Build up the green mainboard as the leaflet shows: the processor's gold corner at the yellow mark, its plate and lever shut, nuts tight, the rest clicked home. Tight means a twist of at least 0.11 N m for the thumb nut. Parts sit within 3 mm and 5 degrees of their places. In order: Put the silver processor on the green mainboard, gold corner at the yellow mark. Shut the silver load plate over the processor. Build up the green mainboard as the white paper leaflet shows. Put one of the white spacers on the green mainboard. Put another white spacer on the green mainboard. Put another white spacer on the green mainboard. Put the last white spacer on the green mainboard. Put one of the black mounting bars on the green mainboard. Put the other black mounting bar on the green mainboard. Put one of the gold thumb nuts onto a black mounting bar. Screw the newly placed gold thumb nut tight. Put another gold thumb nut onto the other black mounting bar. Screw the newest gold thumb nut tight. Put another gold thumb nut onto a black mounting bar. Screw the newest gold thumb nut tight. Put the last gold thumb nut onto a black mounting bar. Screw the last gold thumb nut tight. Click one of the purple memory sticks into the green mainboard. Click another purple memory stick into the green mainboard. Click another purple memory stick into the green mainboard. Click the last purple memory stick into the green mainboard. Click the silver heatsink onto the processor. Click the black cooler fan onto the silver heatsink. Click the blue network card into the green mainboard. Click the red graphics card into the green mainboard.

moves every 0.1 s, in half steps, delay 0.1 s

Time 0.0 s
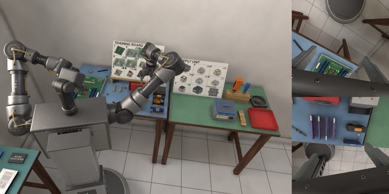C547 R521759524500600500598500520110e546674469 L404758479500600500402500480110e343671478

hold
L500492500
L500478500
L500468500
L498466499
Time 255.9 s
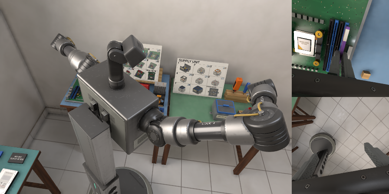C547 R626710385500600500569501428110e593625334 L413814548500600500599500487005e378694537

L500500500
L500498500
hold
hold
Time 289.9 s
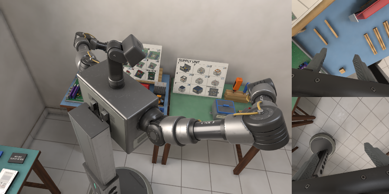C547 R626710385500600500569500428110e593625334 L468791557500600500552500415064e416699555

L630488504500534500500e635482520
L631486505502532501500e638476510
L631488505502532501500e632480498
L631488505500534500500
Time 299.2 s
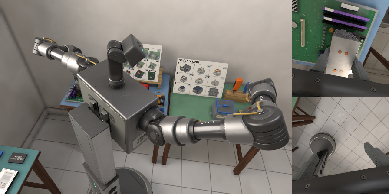C547 R626710385500600500569500428110e593625334 L390795550499600499487499401048e358687515

L498508499
L501506498
L501510498e506494510
L500514500e509492514
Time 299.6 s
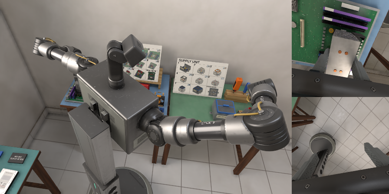C547 R626710385500600500569501428110e593625334 L390796550500600500487500401048e358688516

L500516500e509492514
L500516500e508498511
L500514500
L500506500
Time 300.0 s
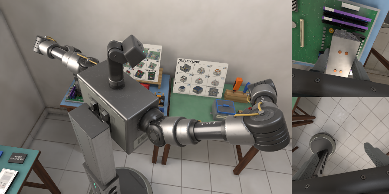C547 R626710385500600500569501428110e593625334 L390796551500600500487500401048e359686517

L500498500
L500496500
hold
hold
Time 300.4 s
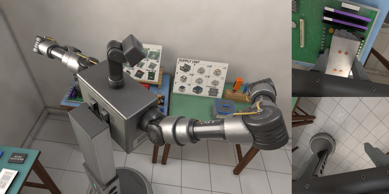C547 R626710386500600500569500428110e593625334 L390796551500600500487500401048e358686517

L500494500
L503496499500500500512
hold
hold
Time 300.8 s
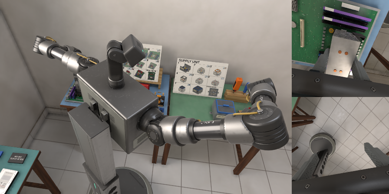C547 R626710386500600500569500428110e593625334 L390796551500600500487500401055e358686517

hold
L498498499
L497484501
L500468500
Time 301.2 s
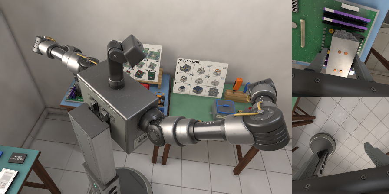C547 R626710385500600500569500428110e593625334 L390795550499600500487500401060e358686517

L504454497
L513448498
L544460494
L578478490500500500466e523510533
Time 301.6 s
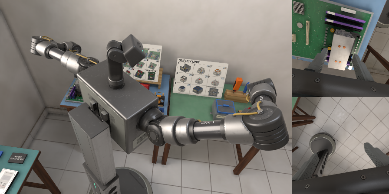C547 R626710385500600500569500428110e593625334 L392785550500600501488500401060e356684513

L609490488
L624496485
L629498483
L630500481
